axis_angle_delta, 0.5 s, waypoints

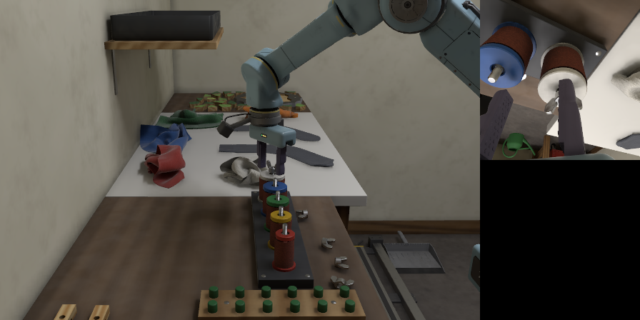R 574 -278 111, 0 0 -100, 61 -80 0, 48. Base. Camera 635 700 444, -1 -95 -32, -100 1 0

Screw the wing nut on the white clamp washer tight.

position: -4.0 -2.0 0.0; rotation: 0.01 -0.01 1.00 9.2; gripper: 3.4
base: 0.0 0.0 0.0
